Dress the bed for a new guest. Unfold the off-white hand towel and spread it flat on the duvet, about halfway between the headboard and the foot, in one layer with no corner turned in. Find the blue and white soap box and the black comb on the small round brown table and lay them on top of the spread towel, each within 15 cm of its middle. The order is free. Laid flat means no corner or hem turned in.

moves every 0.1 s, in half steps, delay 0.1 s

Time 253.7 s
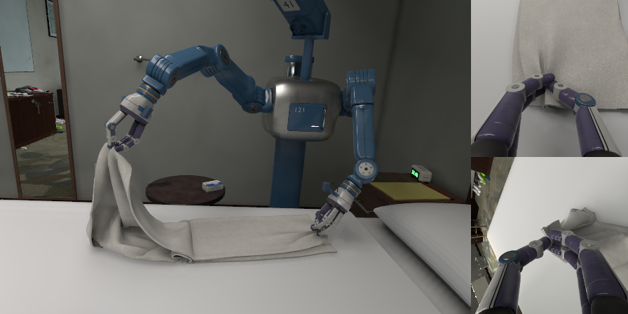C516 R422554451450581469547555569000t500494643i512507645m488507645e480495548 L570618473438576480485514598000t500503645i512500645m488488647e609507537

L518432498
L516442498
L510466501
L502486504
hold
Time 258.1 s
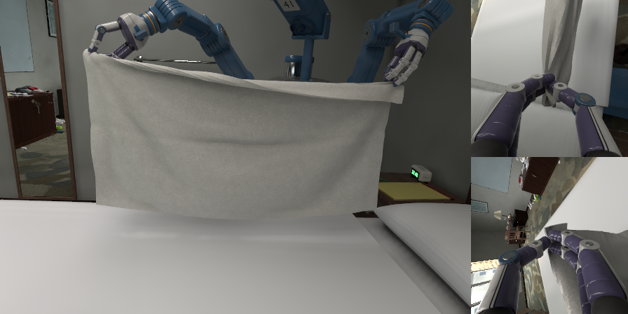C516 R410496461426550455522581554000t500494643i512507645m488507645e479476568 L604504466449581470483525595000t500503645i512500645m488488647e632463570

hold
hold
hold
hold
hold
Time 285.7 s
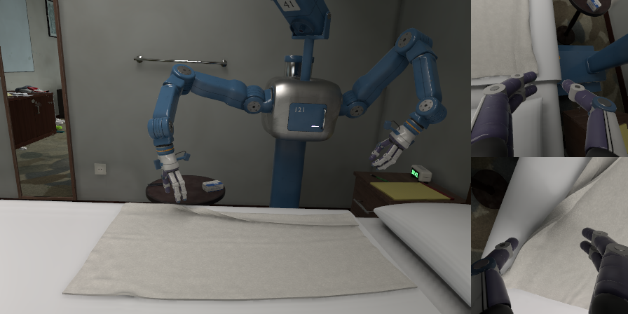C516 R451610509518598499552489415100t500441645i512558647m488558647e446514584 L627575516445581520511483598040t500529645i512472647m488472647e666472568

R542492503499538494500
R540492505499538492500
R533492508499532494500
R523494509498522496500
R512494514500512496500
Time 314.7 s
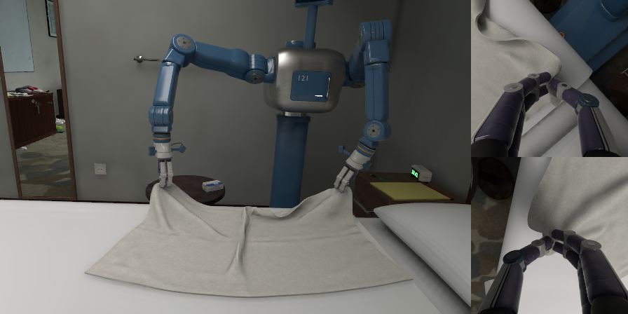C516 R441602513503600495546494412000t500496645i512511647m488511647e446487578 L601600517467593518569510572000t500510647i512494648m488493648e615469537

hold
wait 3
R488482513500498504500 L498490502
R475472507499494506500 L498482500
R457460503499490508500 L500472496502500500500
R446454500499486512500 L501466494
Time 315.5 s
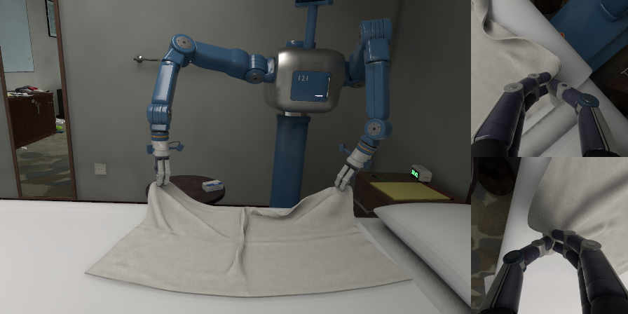C516 R437600512501600495549495413000t500496645i512511647m488511647e446487579 L601598516467593518568510572000t500510647i512494648m488493648e615468538

R440450497498486514500 L501462490504498498500
R440450499498486514500 L501462492
R440450497499486512500 L501462492504500500500
R440452499499484512500 L501462492504500500500
R440450497498484514500 L501460490504500498500
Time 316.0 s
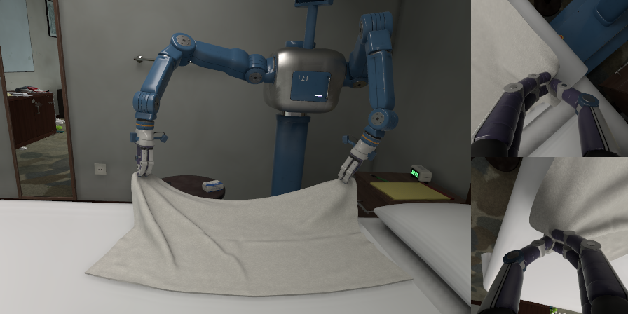C516 R421590508491599493560499420000t500496645i512511647m488511647e446486581 L602589513468592521568507573000t500510647i512494648m488493648e616462540

R442452497498486516500 L501462492
R454460501499490512500 L501468494502500500500
R465468504499492508500 L500476496
R481478508499496506500 L500486500502500500500
hold
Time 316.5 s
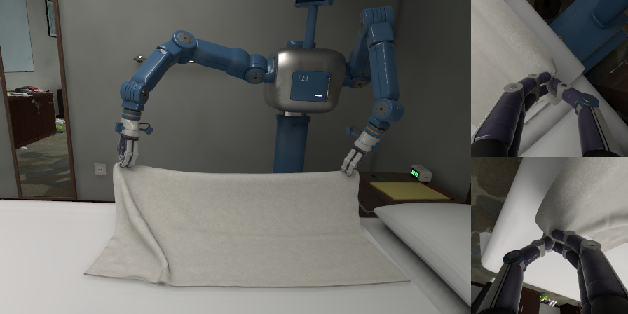C516 R409581504483598490568504427000t500496645i512511647m488511647e447484579 L602582510469592522568505574000t500510647i512494648m488493648e617458543

R500492516
hold
hold
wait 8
R502490516 L498494504
R503474512496500504500 L498480500498500502500
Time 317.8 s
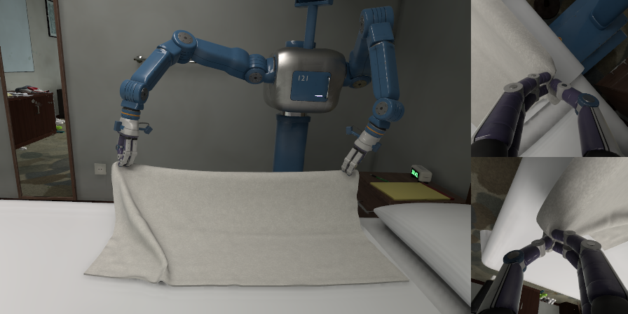C516 R409581504482598490568505427000t500496645i512511647m488511647e447484579 L602582510469592523568505573000t500510647i512494648m488493648e617458543

R503454508493500507500 L499458494496500502500
R504428504491500511500 L501434488494498503500
R504408500488498515500 L500412480492496503500
R504400498486498516500 L501402476489496505500
R502402500484498516500 L501402478489496505500
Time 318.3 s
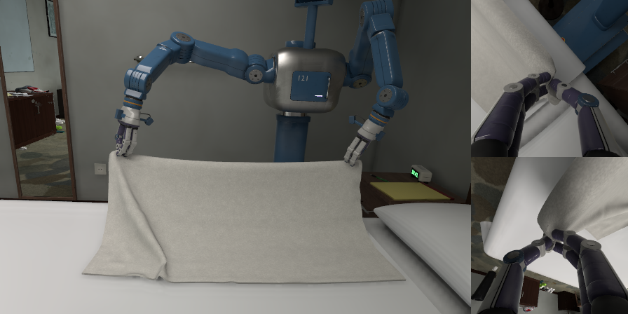C516 R409569500475595483569505428000t500496645i512511647m488511647e444484587 L602570506467592519566509574000t500510647i512494648m488493648e618450549

R502402500484500516500 L501402476489496505500
R502404496486500516500 L501402476492498503500
R501404490488500517500 L501402474492498503500
R502404484488500517500 L502402470491496505500
R504408480486498514500 L502408468490496503500
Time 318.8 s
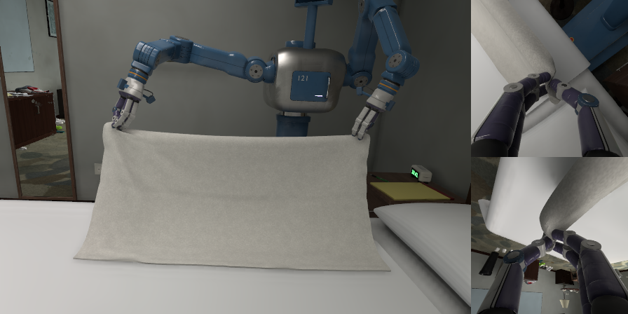C516 R409545493463588471569506428000t500496645i512511647m488511647e443484594 L602545498463593510563517575000t500509647i512494648m488493648e620438560

R503412476484498512500 L502410462488496503500
R501412472480496512500 L501408458486496500500
R503416472479494510500 L501412456486494500500
R504416468479494510500 L502414452484494500500
R502418462481496510500 L502416450484494500500
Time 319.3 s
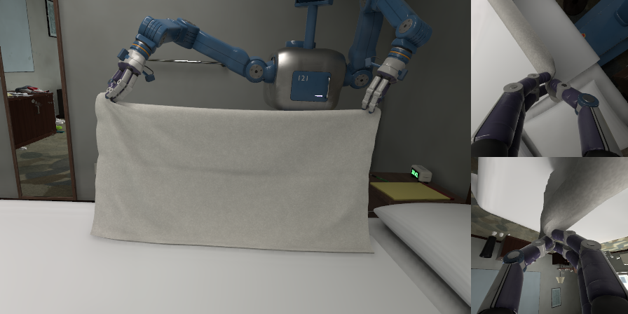C516 R410523482455579458571503429000t500496645i512511647m488511647e448469591 L603523487462592498560526576000t500509646i512494648m488493648e623433567

R503420456483498510500 L502416450484494500500
R504418452483498510500 L502414448484494500500
R504418452483498510500 L504414448484494500500
R503420456483496508500 L504418450484496500500
R504434466485498506500 L502432462488496501500
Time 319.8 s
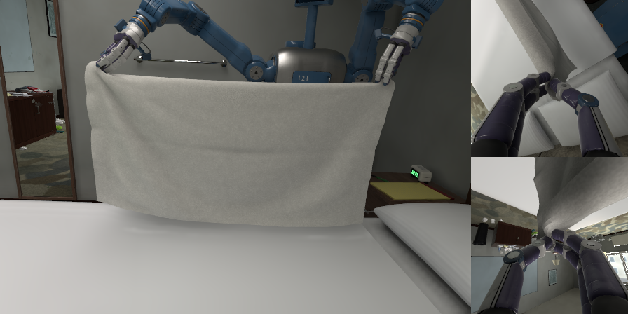C516 R410502469450568446573499431000t500496645i512511647m488511647e458456584 L603502473462591484556536575000t500509646i512494648m488493648e626433567

R503450476489498507500 L501448472490496499500
R501474490 L501472488
hold
L499496506
hold
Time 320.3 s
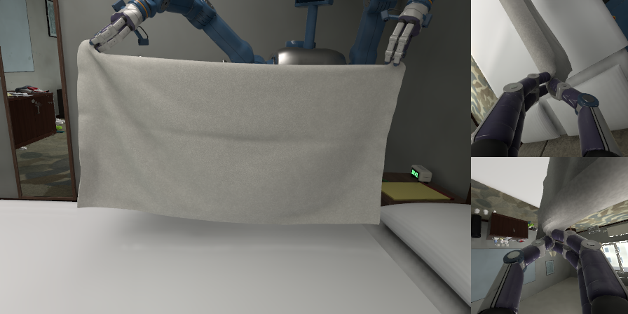C516 R411491461449562440574497433000t500497645i512511647m488511647e464451578 L604492466463590478554541574000t500509646i512494648m488493648e626434565

hold
hold
hold
hold
hold
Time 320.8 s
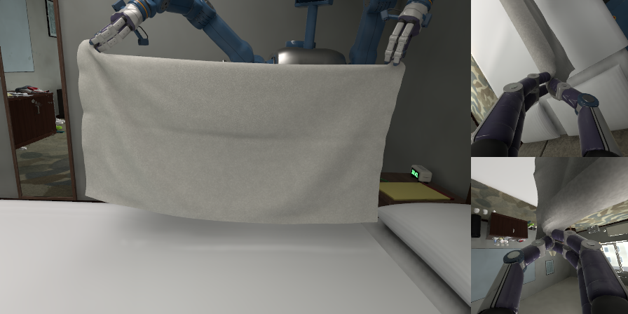C516 R411491461449562440574497433000t500497645i512511647m488511647e464451578 L603492466463590477554541574000t500509646i512494648m488493648e626434565

hold
hold
hold
hold
hold
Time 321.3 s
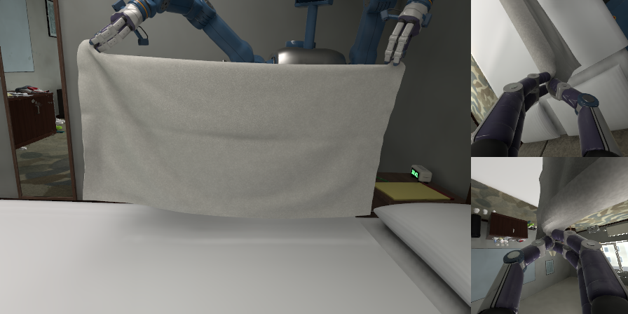C516 R411491461449562440574497433000t500497645i512511647m488511647e464451578 L603492466463590477554541574000t500509646i512494648m488493648e626434565

hold
hold
hold
hold
hold
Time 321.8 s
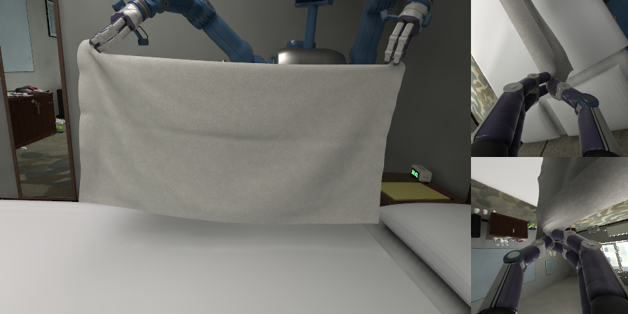C516 R411491461449562440574497433000t500497645i512511647m488511647e464451578 L603492466463590477554541574000t500509646i512494648m488493648e626434565

hold
hold
hold
hold
hold
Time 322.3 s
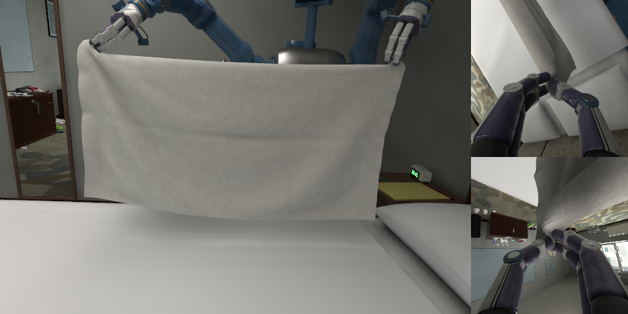C516 R411491461449562440574497433000t500497645i512511647m488511647e464451578 L603492466463590477554541574000t500509646i512494648m488493648e626434565

hold
hold
hold
hold
hold
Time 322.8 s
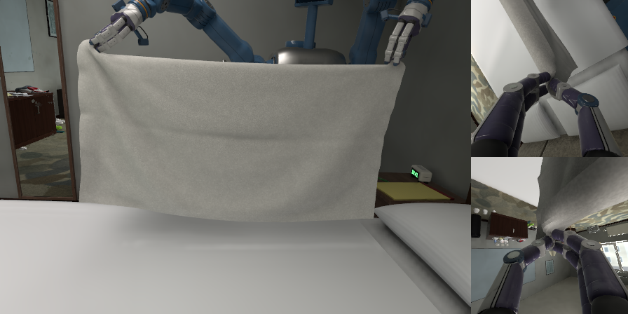C516 R411491461449562440574497433000t500497645i512511647m488511647e464451578 L603492466463590477554541574000t500509646i512494648m488493648e626434565

hold
hold
hold
hold
hold
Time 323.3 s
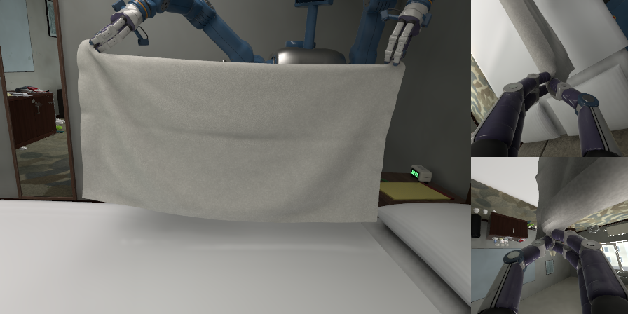C516 R411491461449562440574497433000t500497645i512511647m488511647e464451578 L603492466463590477554541574000t500509646i512494648m488493648e626434565

hold
hold
hold
hold
hold
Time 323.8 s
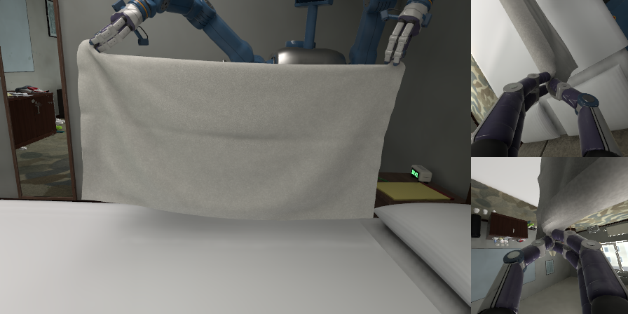C516 R411491461449562440574497433000t500497645i512511647m488511647e464451578 L603492466463590477554541574000t500509646i512494648m488493648e626434565

hold
hold
hold
hold
hold
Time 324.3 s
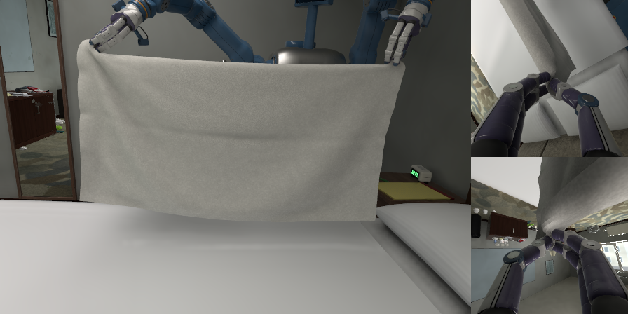C516 R411491461449562440574497433000t500497645i512511647m488511647e464451578 L603492466463590477554541574000t500509646i512494648m488493648e626434565

hold
hold
hold
hold
hold
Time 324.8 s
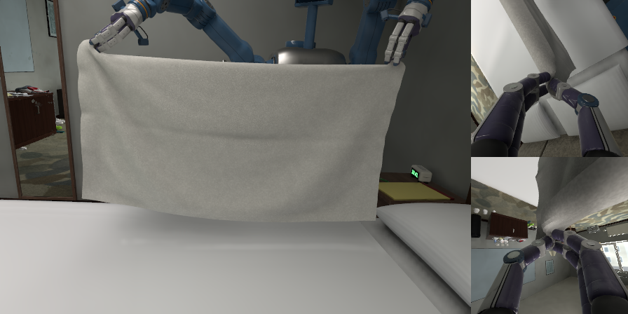C516 R411491461449562440574497433000t500497645i512511647m488511647e464451578 L603492466463590477554541574000t500509646i512494648m488493648e626434565

hold
hold
hold
hold
hold
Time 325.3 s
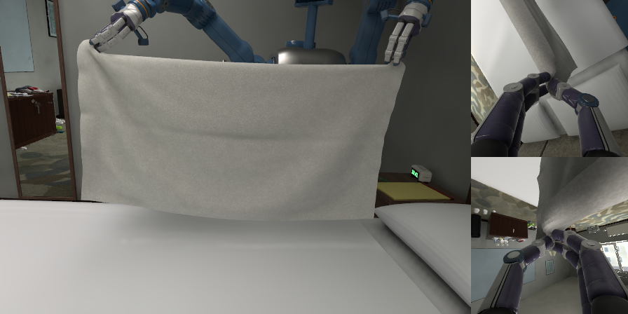C516 R411491461449562440574497433000t500497645i512511647m488511647e464451578 L603492466463590477554541574000t500509646i512494648m488493648e626434565

hold
hold
hold
hold
hold
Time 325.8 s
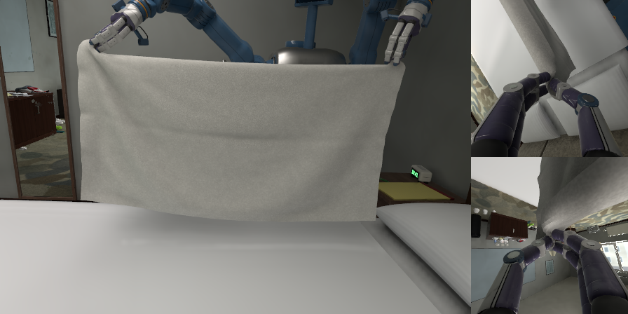C516 R411491461449562440574497433000t500497645i512511647m488511647e464451578 L603492466463590477554541574000t500509646i512494648m488493648e626434565

hold
hold
hold
hold
hold
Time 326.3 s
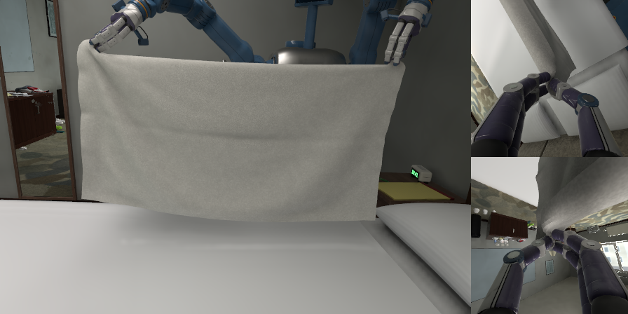C516 R411491461449562440574497433000t500497645i512511647m488511647e464451578 L603492466463590477554541574000t500509646i512494648m488493648e626434565

hold
hold
hold
hold
hold
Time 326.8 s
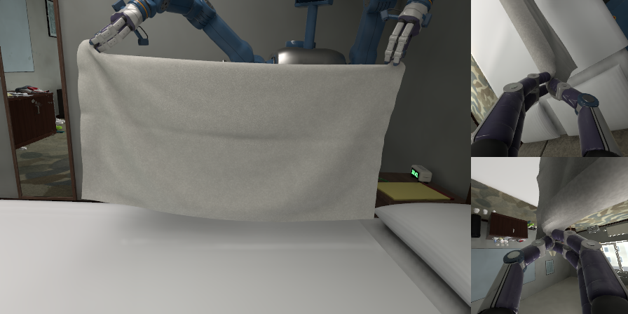C516 R411491461449562440574497433000t500497645i512511647m488511647e464451578 L603492466463590477554541574000t500509646i512494648m488493648e626434565

hold
hold
hold
hold
hold
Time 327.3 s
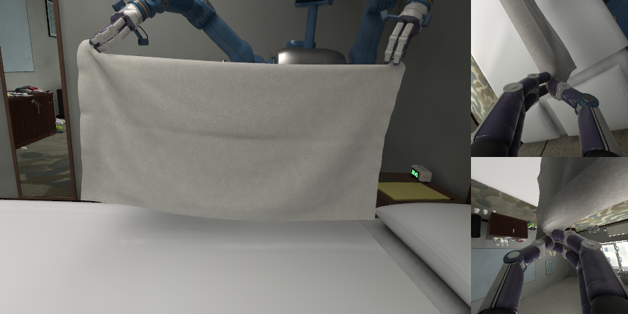C516 R411491461449562440574497433000t500497645i512511647m488511647e464451578 L603492466463590477554541574000t500509646i512494648m488493648e626434565

hold
hold
R500506548518508500500 L497502542506502503500
R500508585536514502500 L495506578513504506500
R500498599542516505500 L495496594517504506500
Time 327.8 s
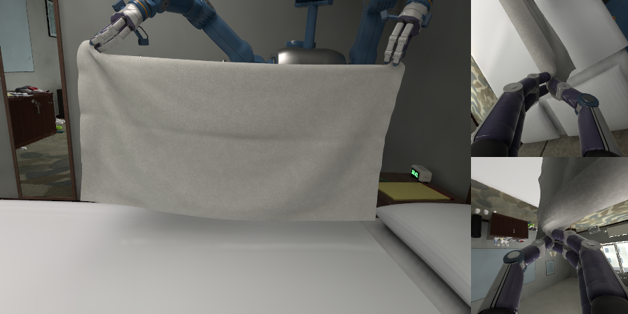C516 R411492463448564443573499432000t500496645i512511647m488511647e464451579 L603492468462590479554540574000t500509646i512494648m488493648e626433567

R498488582536516506500 L499486576518504502500
R499490528517510506500 L500488520508502501500
R500500464497502506500 L501496456496500500500
R503508392477496507500 L504502384479498504500
R506508346465492510500 L507504336463494506500
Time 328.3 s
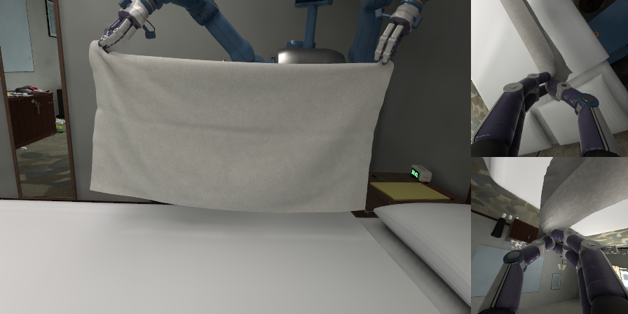C516 R411490473441571461567516428000t500496645i512511647m488511647e467448578 L603490478460591486554535576000t500509646i512494648m488493648e626430571

R511510336458488515500 L510508328455492505500
R512512350457488519500 L509510342451490502500
R509530386462490516500 L505528376458490499500
R509560423471492509500 L502558412470492498500
R507614459482492500500 L502616448488496499500
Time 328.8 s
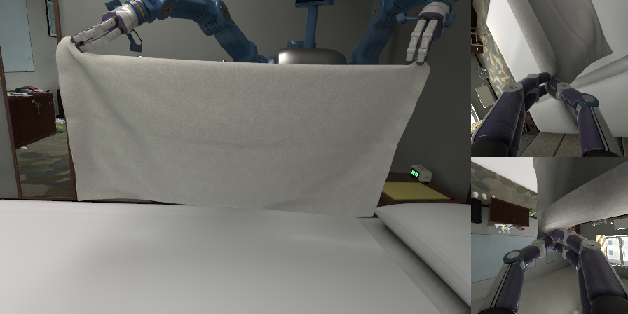C516 R412493433438549438572502430000t500496645i512511647m488511647e480462549 L604493437460580456549560564000t500509646i512493648m488493648e629448549

R505672489495494493500 L503674478504500498500
R502714518505496489500 L501714506512502497500
R501730544514500486500 L499724528515502496500
R501712575524504485500 L495706558515502494500
R502678599532508486500 L496678584515504496500
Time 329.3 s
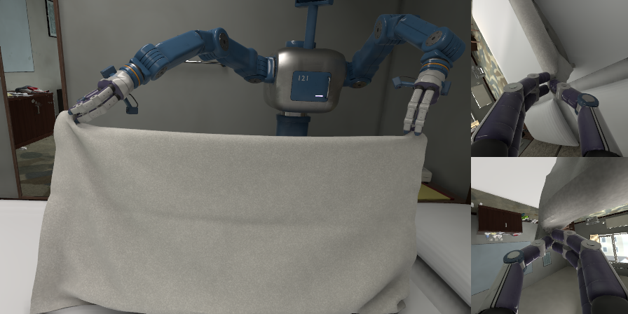C516 R412536426444552435575496433000t500497645i512511647m488511647e479484539 L604536430462583458550556566000t500509646i512493648m488493648e629465537

R501638613534508488500 L496644598516504498500
R500610615531508490500 L498616602518504500500
R500598617530508487500 L496602604518504500500
R498590617526506483500 L496592602518504500500
R496584616524504483500 L496590604518504502500
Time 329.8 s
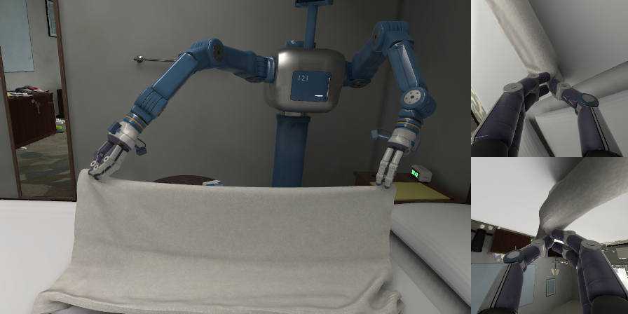C516 R411572447449573454571506430000t500496645i512511647m488511647e475490541 L603573451462588472553545572000t500509646i512494648m488493648e627469535

R497578612522504486500 L496582604518504504500
R499574613522506488500 L496580604518504504500
R499572611521506490500 L494576600518504504500
R498564604521506492500 L495570596516504502500
R499556595519504494500 L496560588514504502500
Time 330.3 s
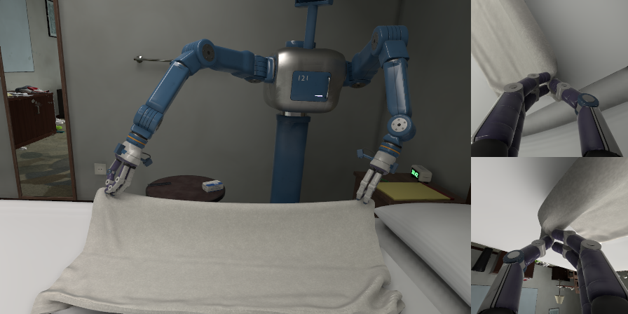C516 R410594471458586470570510430000t500496645i512511647m488510647e467491547 L603594476460591487554535576000t500509646i512494648m488493648e626473534

R500534570513504495500 L496540564
R503514545 L498518536504502500500
hold
hold
hold
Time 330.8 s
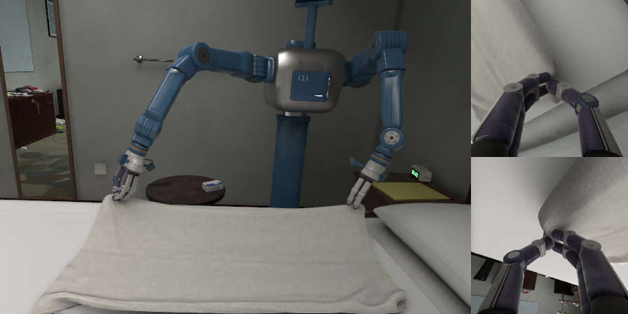C516 R410603483461590479570513430000t500496645i512511647m488510647e464493549 L602603488460591494556530577000t500509646i512494648m488494648e626476532

hold
hold
hold
hold
hold
hold
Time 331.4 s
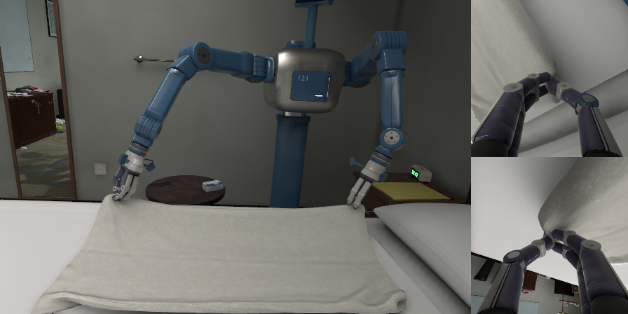C516 R410603484461590479569514429000t500496645i512511647m488510647e464493549 L602603488460591494556530577000t500509646i512494648m488494648e626476532

hold
hold
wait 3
R501498522500500500500 L498502516504502500500
R500506534500500496500 L497510528508504499500
R498514550501500492500 L497520542512508497500
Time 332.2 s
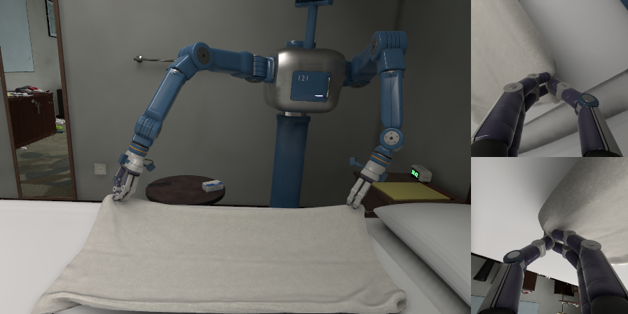C516 R410604485462590479570513430000t500496645i512511647m488510647e464493549 L602604489460591496557528578000t500509646i512494648m488494648e626477532

R497518560499498490500 L496524550517510496500
R496520566499498488500 L497526556519510494500
R496518566499498488500 L497524558519510494500
R498514566499500488500 L495522560519510492500
R498512566501500488500 L495520558517510490500
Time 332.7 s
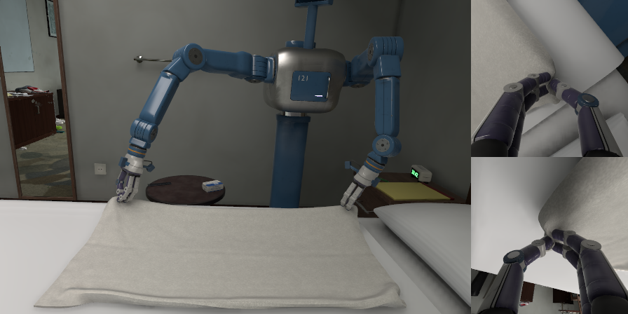C516 R409611497472593478572505431000t500496645i512512647m488510647e457495557 L602611502464592513564514576000t500509646i512494648m488494648e623481531

R497508556501500490500 L496514550513508491500
R499504544501498492500 L498508538509506495500
R501496528 L497502524506504497500
hold
hold
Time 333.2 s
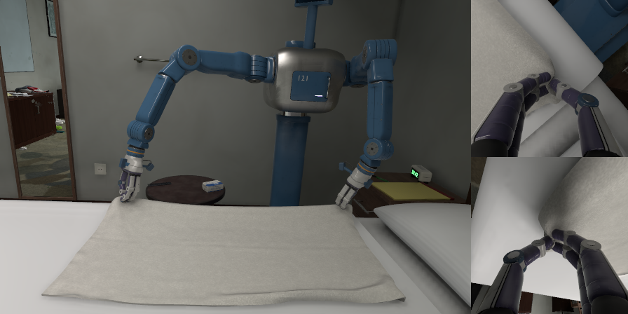C516 R408614506478595478573500431000t500497645i512512647m488510647e452496564 L602614511471593523568503573000t500509646i512494647m488494647e619483531

hold
hold
hold
hold
hold
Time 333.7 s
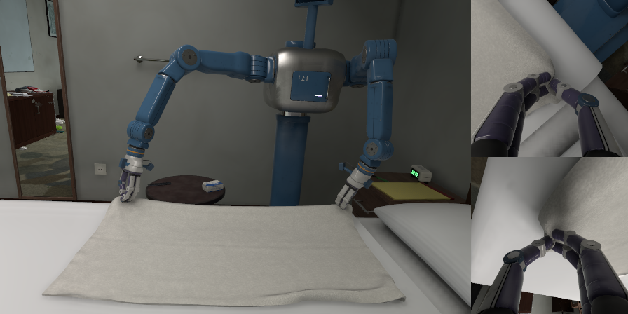C516 R408614506479595478573501431000t500497645i512512647m488510647e452496564 L602614511471593524568503573000t500509646i512494647m488494647e619484531

hold
hold
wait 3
R501490510 L497498512
R499490510 L491498521502500502500
R495490509 L489498529504500502500
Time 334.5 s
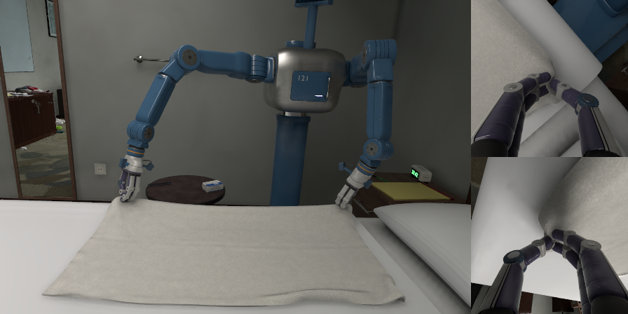C516 R408614506478595478573501431000t500497645i512512647m488510647e452496564 L602614511471593524568502573000t500509646i512494647m488494647e619484531

R493492509 L488498531506500501500
R495492509 L489500529504502500500
R497490508 L491498525504502502500
R499490508 L494498517
L497496510
